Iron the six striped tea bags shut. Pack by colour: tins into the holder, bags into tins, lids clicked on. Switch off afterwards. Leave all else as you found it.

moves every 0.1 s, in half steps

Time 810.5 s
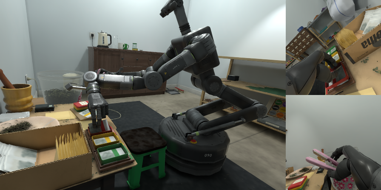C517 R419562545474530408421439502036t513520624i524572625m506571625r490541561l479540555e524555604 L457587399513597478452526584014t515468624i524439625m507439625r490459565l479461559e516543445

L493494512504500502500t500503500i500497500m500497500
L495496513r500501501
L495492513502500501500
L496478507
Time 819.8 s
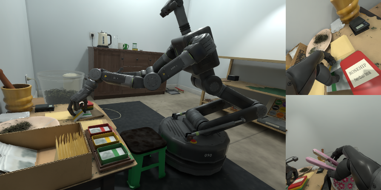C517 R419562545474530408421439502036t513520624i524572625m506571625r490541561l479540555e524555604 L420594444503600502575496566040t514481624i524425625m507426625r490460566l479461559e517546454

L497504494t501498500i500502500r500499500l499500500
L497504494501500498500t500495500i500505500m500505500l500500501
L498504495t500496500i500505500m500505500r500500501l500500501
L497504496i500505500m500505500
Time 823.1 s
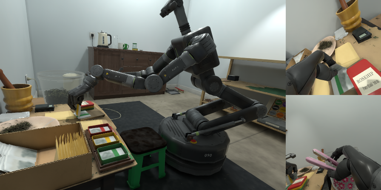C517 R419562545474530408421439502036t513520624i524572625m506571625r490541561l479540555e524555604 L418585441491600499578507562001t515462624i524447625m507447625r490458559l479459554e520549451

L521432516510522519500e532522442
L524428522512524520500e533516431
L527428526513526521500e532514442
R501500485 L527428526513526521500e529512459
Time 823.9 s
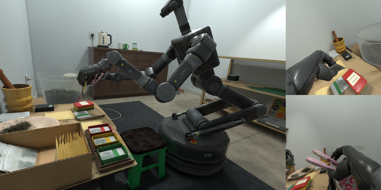C517 R419562531475530408421439502036t513520624i524572625m506571625r490541561l479540555e523557598 L427554453464590523590527534001t515462624i524447625m507447625r490458559l479459554e533556433

R503500415 L534444534514526524500
R502502417 L534454534513526523500
R502500417 L534460537513526521500
R502500417 L536462538515526522500
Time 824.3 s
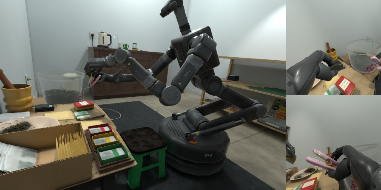C517 R420562513474530408421439502036t513520624i524572625m506571625r490541561l479540555e520558588 L433542461456581539590540520001t515462624i524447625m507447625r490458559l479459554e539558430

R502500417 L539468542514526524500
R503500415 L539468545513526523500
R502500417 L539468545513526523500
R504502427 L533472539512522520500
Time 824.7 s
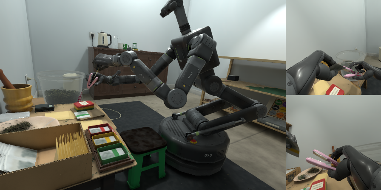C517 R420562495475530408421439502036t513520624i524572625m506570625r490541561l479540555e518559576 L441535471452568555584554507001t515462624i524447625m507447625r490458559l479459554e546561428

R502502446e498500449 L525482530510516515500
R501500469e500500466 L515488518507510508500
R502500488e499498486 L508496507503506504500
Re498498499
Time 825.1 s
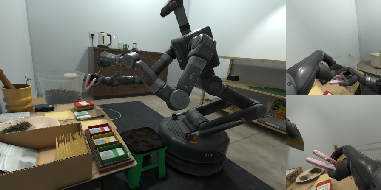C517 R420562487474530408421439502036t513520624i524572625m506570625r490541561l479540555e518559568 L444531476452562562580560503001t515462624i524447625m507447625r490458559l479459554e548562427

hold
hold
hold
L502500501
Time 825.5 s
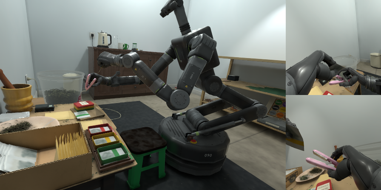C517 R421562487474530408421439502036t513520624i524572625m506570625r490541561l479540555e518559568 L445531476452562562580560503001t515462624i524447625m507447625r490458559l479459554e548562426

hold
hold
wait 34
L488512498497498501500
L473522494496496500500
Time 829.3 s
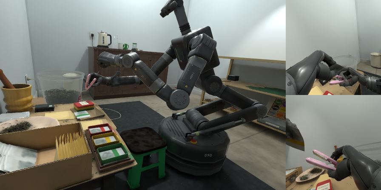C517 R421562487474530408421439502036t513520624i524572625m506570625r490541561l479540555e518559568 L443532475451562561580560503001t515462624i524447625m507447625r490458559l479459554e548562427

L471526495494496499500
L475522500493496501500
L477520508
L482522515
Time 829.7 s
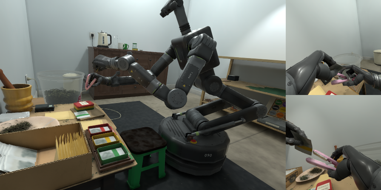C517 R421562487474530408421439502036t513520624i524572625m506570625r490541561l479540555e518559568 L437537475450565558580559502001t515462624i524447625m507447625r490458559l479459554e545561429

L487522520
L488522521
L486520522
L487520520
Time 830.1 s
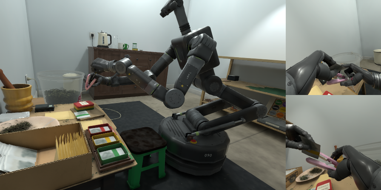C517 R421562487474530408421439502036t513520624i524572625m506570625r490541561l479540555e518559568 L434542479450565558580559503001t515462624i524447625m507447625r490458559l479459554e544562432

L488520521
L488520521
L489516517
L494512511
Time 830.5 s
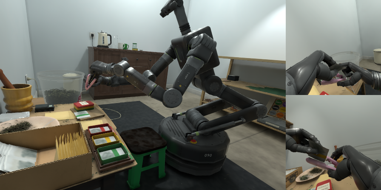C517 R421562487474530408421439502036t513520624i524572625m506570625r490541561l479540555e518559569 L431546483450565558580559503001t515462624i524447625m507447625r490458559l479459554e543563436

L499504506
hold
hold
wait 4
Rt500508499i500497500m499496499
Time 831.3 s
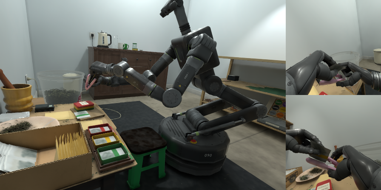C517 R421562487474530408421439502036t513520624i524572625m506570625r490541561l479540555e518559569 L431546484450565557580560503001t515462624i524447625m507447625r490458559l479459554e542563436

Rt501519496i499491499m499491497
Rt502531491i498485497m499486495r500501498l500500499
Rt503533488i498484495m500485493l500501498
Rt503530489i498484495m500484494r500501497
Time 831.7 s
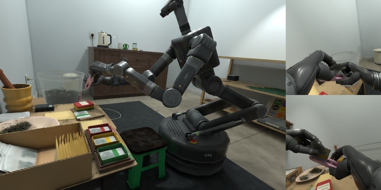C517 R421562487474530408421439502024t512528623i523567625m506567624r490541560l479540554e518559568 L431546484450565557580560503001t515462624i524447625m507447625r490458559l479459554e542563436

Rr500501497l500501498
Rl500501498
Rt505531488i499486496
hold
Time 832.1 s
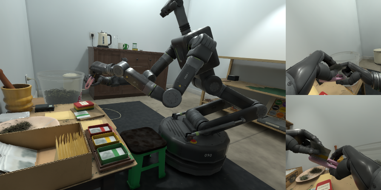C517 R421562487474530408421439502023t511528624i524565625m506566624r490542557l478542551e518559568 L431546484450565557580560503001t515462624i524447625m507447625r490458559l479459554e542563436

hold
hold
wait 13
Rt506531488i498487496r500501499
hold
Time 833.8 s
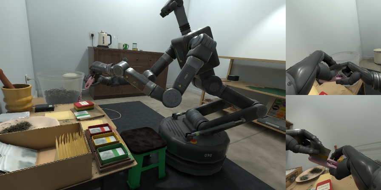C517 R421562487474530408421439502023t511528624i524565625m506566624r490542557l478542551e518559569 L431546484450565557580560503001t515462624i524447625m507447625r490458559l479459554e542563436

hold
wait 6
Rt505526491i498489497m499487495
Rt502510498i499496499m500495499
Rt500499500i500501500m500501500
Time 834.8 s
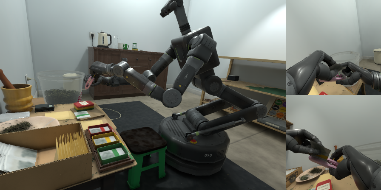C517 R421562487474530408421439502024t511527624i524566625m506566624r490543556l478542551e518559568 L431546484450565557580560503001t515462624i524447625m507447625r490458559l479459554e542563436

hold
Rt500499500i500502500m500502500
Rt500500499i500502500m500502500
Ri500502500m500502500
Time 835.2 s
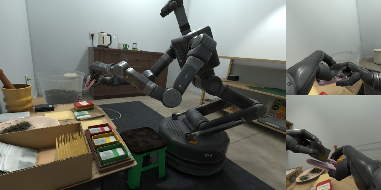C517 R421562487474530408421439502034t510521624i524570625m506569625r490543556l478542551e518559568 L431546484450565557580560503001t515462624i524447625m507447625r490458559l479459554e542563436

hold
Ri500499499m500500499
Rt505505500i499498500m500499500r500497510l501497508
Rt505507500i499497500m500498500r500497508l501497506
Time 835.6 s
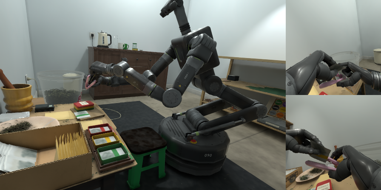C517 R421562487474530408421439502038t511519624i524572625m506571624r490542558l478541553e518559568 L431546484450565557580560503001t515462624i524447625m507447625r490458559l479459554e542563436

Rr500499505l501499504
Rt501506500r500501499l500501499
Rt499505499i500496499r500501498
hold
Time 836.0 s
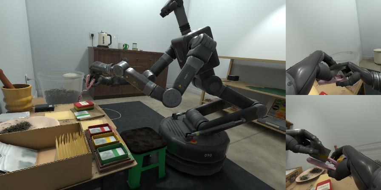C517 R421562487474530408421439502036t514521625i524572626m506570625r490541562l479540556e518559568 L431546484450565557580560503001t515462624i524447625m507447625r490458559l479459554e542563436

hold
hold
hold
hold
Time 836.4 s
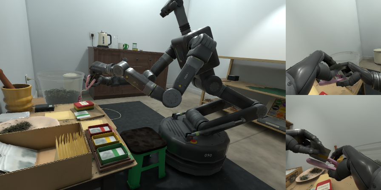C517 R421562487474530408421439502035t512521624i524571625m506570625r490541562l479540556e518559568 L431546484450565557580560503001t515462624i524447625m507447625r490458559l479459554e542563436

L511486483
L523470467
L528462461
L529466464500498500500
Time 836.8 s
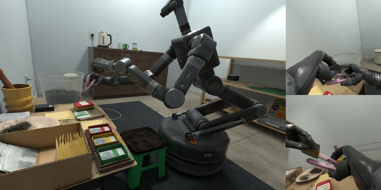C517 R421562487474530408421439502035t512521624i524571625m506570625r490541562l479540556e518559568 L435540478450565557580560503001t515462624i524447625m507447625r490458559l479459554e544562432

L526482462502490496500
R501500507 L523500458501482494500
R500500546497498501500 L520518459499474490500
R500500587 L521530457498468487500
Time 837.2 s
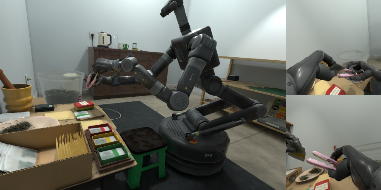C517 R420562493475529408421439502035t512521624i524571625m506570625r490541562l479540556e518559571 L440541468445568550582555515001t515462624i524447625m507447625r490458559l479459554e550564432

R499500609497498501500 L520536456499466486500
R499498609496498500500 L518540455497464485500
R497498608496498500500 L516540454497464485500
R497500608497498501500 L518538455497464485500e519514528
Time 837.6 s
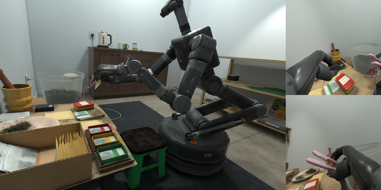C517 R419562516476527407421439503035t512521624i524571625m506570625r490541562l479540556e520559587 L444550458442574534581546536000t515462624i524447625m507447625r490458559l479459554e555570440

R498500606497496501500 L518538455496464486500e516508513
R500500607 L517538457496464486500e512504502
R499500609497498501500i500499500r500500499l500500499 L516536454499464486500e505502498
R500498600496498500500 L516532454499464486500e501498494
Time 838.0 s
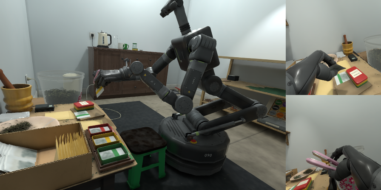C517 R419562540478525406421439503035t512521624i524571625m506570625r490541561l478540555e522556599 L447557448443580518573539556000t515462624i524447625m507447625r490458559l479459554e559571441

R500498562 L517530452497464485500e496498491
R499498522 L516524450497464485500e492498502
L515520451499466486500e485498506
L515514456499466486500e480492491
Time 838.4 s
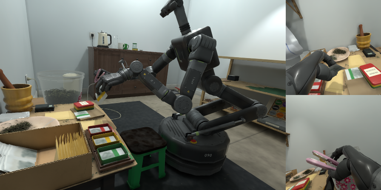C517 R418562545478524405421439503035t512521624i524571625m506570625r490541561l478540555e522554602 L451562437450586503560532573000t514462624i523447625m507447625r490458559l479459554e558571441

L516510454497464485500e474490493
L515506451496464486500e472490505
L515504451497464485500e469492510
L515502451499464486500
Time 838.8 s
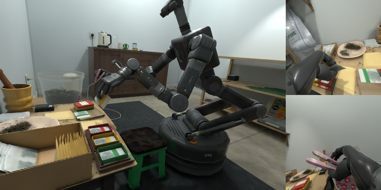C517 R419562545478524405421439503035t512521624i524571625m506570625r490541561l478540555e522554602 L455564426460591490542528586000t514462624i523447625m507447625r490458559l479459554e552569441

L514500450499464486500
L515500449497464485500
L515500449497466485500
L516500450499466486500
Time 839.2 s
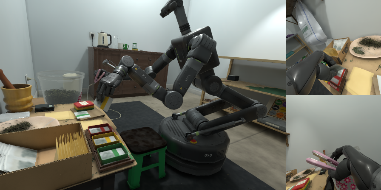C517 R418562545478524405421439503035t512521624i524571625m506570625r490541561l478540555e522554602 L458564416473594481523526594000t514462624i523447625m507447625r490458559l479459554e545566442

L515500449499464486500
L515500449497464485500
L515502449496464486500
L516504447498464487500
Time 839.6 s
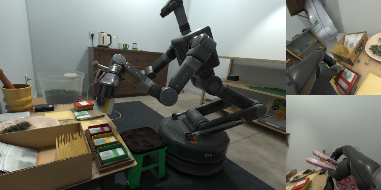C517 R418562545478524405421439503035t512521624i524571625m506570625r490541561l478540555e522554602 L462564403490596474498526597000t514462624i523447625m507447625r490458559l479459554e537562441

L515506449499466486500
L516510447497466485500
L516516442497464485500
L518522439499464486500
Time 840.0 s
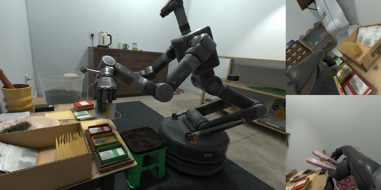C517 R418562545478524405421439503035t512521624i524571625m506570625r490541561l478540555e522554602 L466567391508596473476528593000t514462624i523447625m507447625r490458559l479459554e531556439

L519526437498464487500
L519530437498466487500e465464492
L516536442498468487500e462460498
L512544454499474490500e464458494
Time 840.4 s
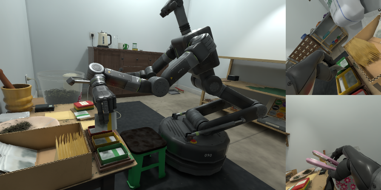C517 R418562545478524405421439503035t512521624i524571625m506570625r490541561l478540555e522554602 L470574379524594476456533584000t514462624i523447625m507446625r490458559l479459554e523548437

L508552473498484495500e480474496
L506556489
L503552499500500500500
L499540502
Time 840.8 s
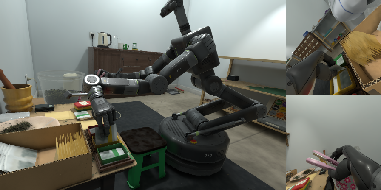C517 R418562545478524405421439503035t512521624i524571625m506570625r490541561l478540555e522554602 L471585376527593477453534582000t514462624i523447625m507446625r490458559l479459554e521545436

L497520505504500502500t502496499i500501499m500501499r500500501l501500501
L497504510509500505500t502499500i500497500m500498500r500500502l501501504
L495498509508500507500t501504500i500493500m500494500r501503504l500500503
L496500511506500506500t501502500i500495500m499496500r500502504l500500503
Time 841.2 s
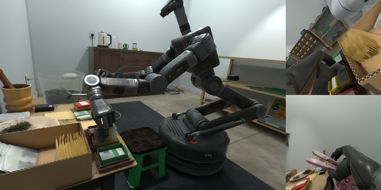C517 R419562545478524405421439503035t512521624i524571625m506570625r490541561l478540555e522554602 L470586378525595481452529583004t515463624i524444625m507444625r490459562l479460557e521545437

L495500513505500503500t500506500i500493500m500494500l500500502
L495498513505498503500t500503500i500497500m500497500r500500502
L492498514t500504500i500496500m500496500
L494498515504500502500t500503500r500499501l500501501
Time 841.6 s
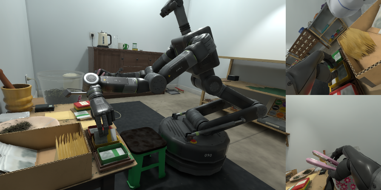C517 R418562545478524405421439503035t512521624i524571625m506570625r490541561l478540555e522554602 L468586381522596484451525583015t515468624i524438625m506438625r490461565l479460559e520544438

L494498515t500503500i500497500m500497500r500499501
L495496513502500501500
L495484509
L499470502
